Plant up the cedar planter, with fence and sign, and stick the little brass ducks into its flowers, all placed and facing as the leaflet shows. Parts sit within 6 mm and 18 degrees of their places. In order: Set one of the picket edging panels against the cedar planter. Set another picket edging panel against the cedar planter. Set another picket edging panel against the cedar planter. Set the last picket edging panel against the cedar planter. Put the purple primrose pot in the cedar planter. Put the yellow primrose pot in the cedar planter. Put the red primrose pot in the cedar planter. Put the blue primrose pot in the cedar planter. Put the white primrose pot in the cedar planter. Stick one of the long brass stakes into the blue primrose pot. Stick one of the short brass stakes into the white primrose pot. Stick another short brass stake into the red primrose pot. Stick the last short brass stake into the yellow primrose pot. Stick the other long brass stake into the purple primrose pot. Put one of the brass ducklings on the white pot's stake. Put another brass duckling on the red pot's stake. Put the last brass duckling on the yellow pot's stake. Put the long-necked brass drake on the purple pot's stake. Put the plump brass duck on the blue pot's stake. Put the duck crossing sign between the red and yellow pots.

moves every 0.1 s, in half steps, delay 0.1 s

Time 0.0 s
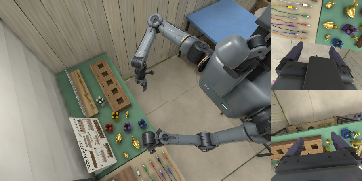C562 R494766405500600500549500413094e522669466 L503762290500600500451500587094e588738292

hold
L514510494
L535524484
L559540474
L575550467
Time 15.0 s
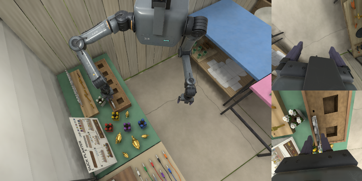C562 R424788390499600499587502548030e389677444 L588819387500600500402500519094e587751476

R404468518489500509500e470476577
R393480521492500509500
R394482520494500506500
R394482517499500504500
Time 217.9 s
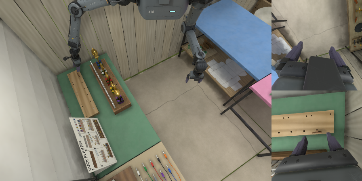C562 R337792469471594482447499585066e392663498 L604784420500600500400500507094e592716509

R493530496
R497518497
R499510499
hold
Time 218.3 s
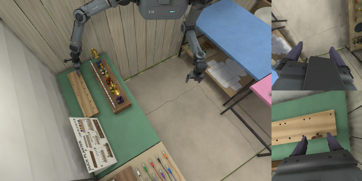C562 R335798468469593482451500587066e394669497 L604784420500600500400500507094e592716509

R499500501
hold
hold
R501522501500502500500
R504544501499502501460
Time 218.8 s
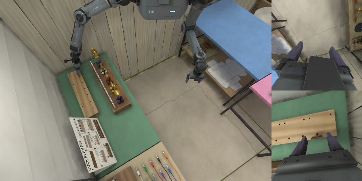C562 R335799469469593482451500587066e396671496 L604784420500600500400500507094e592716509

R508548500500500500460
R503536500500500500460
R497518500
R500506500500500500460
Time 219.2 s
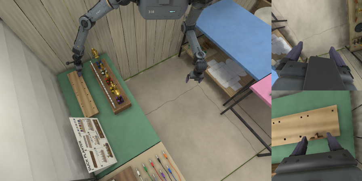C562 R336808469469593482452500588055e401682494 L604784420500600500400500507094e592716509

R500500500500500500460
R500500500500500500490
R500500500500500500490
R500500500500500500490
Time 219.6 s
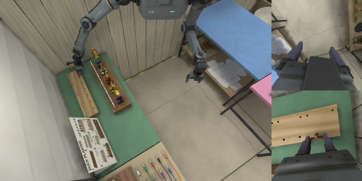C562 R335808469469593482452500588043e401682494 L604784420500600500400500507094e592716509

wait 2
R500476500
R500450500
R503432497
R518430493
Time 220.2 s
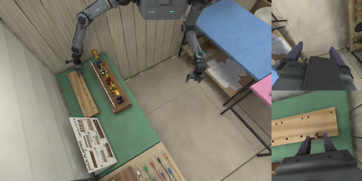C562 R336799469468593483452500588043e394669497 L603784420500600500400500507094e592716509

R548436485
R573442476
R586444472
R586444472
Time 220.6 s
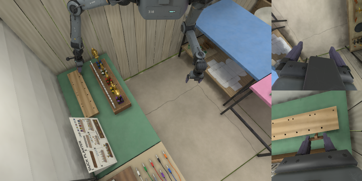C562 R350785464468593482452500588043e388649498 L604784420500600500400500507094e592716509

R585444474
R585444474
R585444474
R585446474
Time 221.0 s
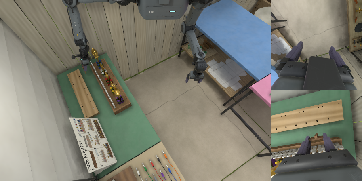C562 R369772458468593482452500588043e387636498 L604784420500600500400500507094e592716509

R586446472500500500500
R585446474
R583446475499500504500
R585446476496500507500
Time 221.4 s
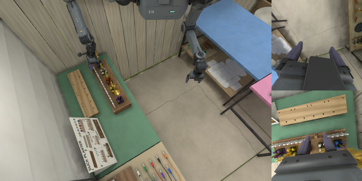C562 R388760452467593482452500588043e387629498 L604784420500600500400500507094e592716509

R587446479493500507500
R587450479493500507500
R592468475
R597486472499500501500
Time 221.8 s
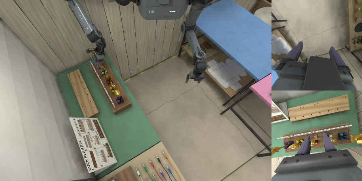C562 R407749447463590478452502588043e387632497 L604784420500600500400500507094e592716509

R601496471499500499500
R597500469500500497500e521636453
R576510468504500496500e529618442
R556520468508500494500e530588440
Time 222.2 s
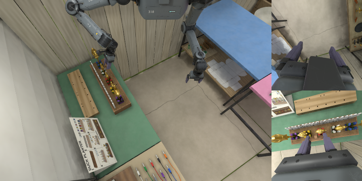C562 R428749440465591478451503587043e390657488 L604784420500600500400500507094e592716509

R546528478510502493500e528556440
R532554487507502496500e518536459
R513586493e511528491
R503604500
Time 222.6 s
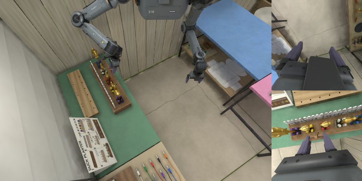C562 R434761437468593483452499588043e395667480 L604784420500600500400500507094e592716509

R500604503
R499598501
R499590501
R499568501
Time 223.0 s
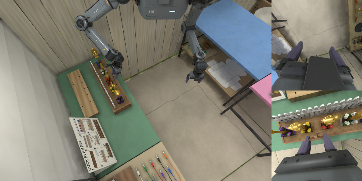C562 R434783437468593483452499588043e398675482 L604784420500600500400500507094e592716509

R500544500
R500524500
R500512503
R499506501
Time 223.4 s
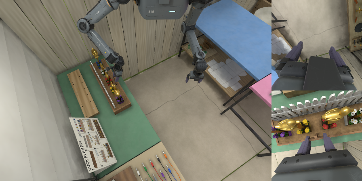C562 R434790437468593483452500588043e400677481 L604784420500600500400500507094e592716509

hold
hold
R500502500501500496500
R500506500504502493500
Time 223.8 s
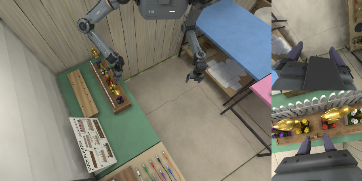C562 R434791437469594483452500588043e400677481 L604784420500600500400500507094e592716509

R499512499504502496500
R500518500
R501522501
R501524501
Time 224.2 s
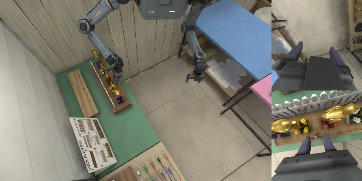C562 R434794437471594485453499588043e401679481 L604784420500600500400500507094e592716509

R500530500
R500534500
R500532500
R500526500
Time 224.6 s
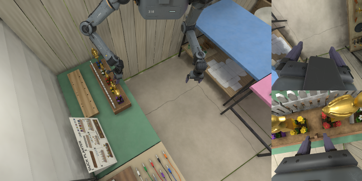C562 R434801437471594485453499588043e404682480 L604784420500600500400500507094e592716509

R500514500
hold
hold
R500502500501500499517
hold
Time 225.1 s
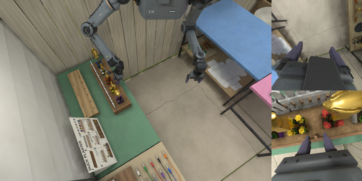C562 R434803437471594485453499588043e404683480 L604784420500600500400500507094e592716509

hold
hold
hold
hold
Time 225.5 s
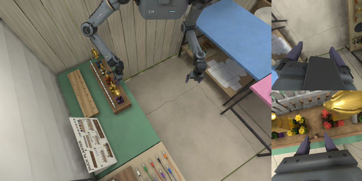C562 R434803437471595485453499588060e404683480 L604784420500600500400500507094e592716509

R500496500
R506476503
R513456507
R521440512
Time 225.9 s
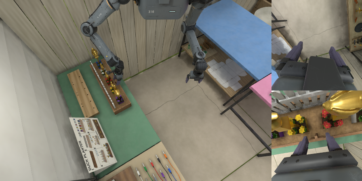C562 R435800438471595485453499588060e403681481 L604784420500600500400500507094e592716509

R534434519500500500520
R554450530
R571470542
R581478546
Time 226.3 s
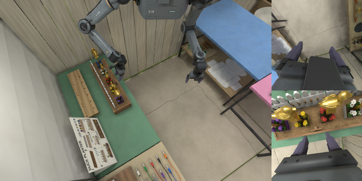C562 R445788443471595485453499588060e402681483 L603784420500600500400500507094e592716509

R575478543
R558482532
R541488524
R521496512
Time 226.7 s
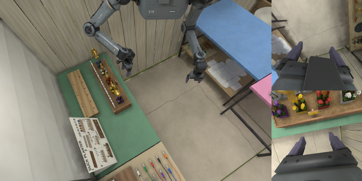C562 R460783451472595485453500588080e409690486 L604784420500600500400500507094e592716509

hold
R499500499
hold
hold
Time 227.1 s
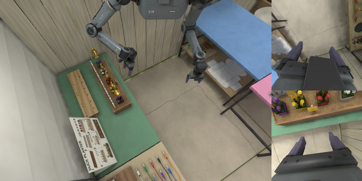C562 R461783452471595485453499588080e409691486 L604784420500600500400500507094e592716509

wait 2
B499503500
B493512500
B485524500
B478535501
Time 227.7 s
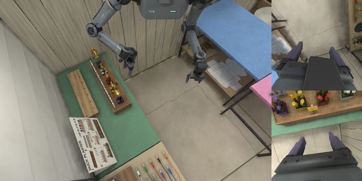C562 R464782453471595485453499588080e415691489 L606784421500600500400500507094e597716512

B472544501
B469549501
B469549500
B471546500
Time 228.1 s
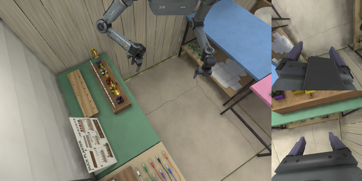C562 R486783465472595485452499588080e436691500 L628784433500600500400500507094e619716523

R496500499499500501500 B475540500
B481531501
R497498497 B488520501
B495508500
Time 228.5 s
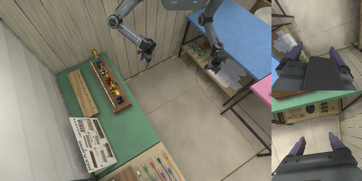C562 R503783474471595485452499588080e451691508 L646784443500600500400500507094e634716531

hold
hold
hold
hold
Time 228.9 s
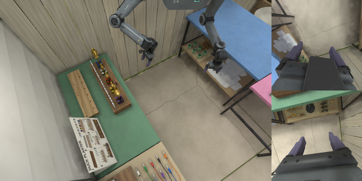C562 R503783474471594485452499588080e451691508 L646784442500600500400500507094e634716531

hold
hold
hold
hold
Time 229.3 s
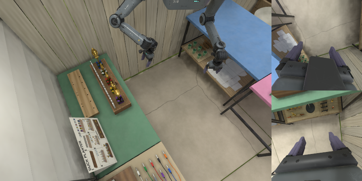C562 R503783474471595485452499588080e451691508 L646784443500600500400500507094e634716531

hold
hold
hold
hold
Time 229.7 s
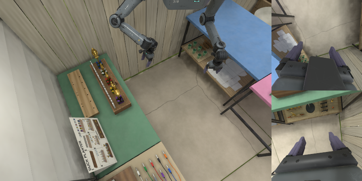C562 R504783474471595485452499588080e452691508 L646784443500600500400500507094e634716531

hold
hold
hold
hold
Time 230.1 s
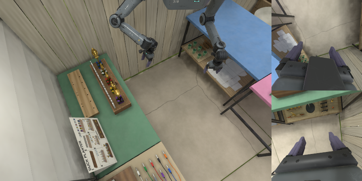C562 R504783474471595485452499588080e452691508 L646784443500600500400500507094e634716531

done
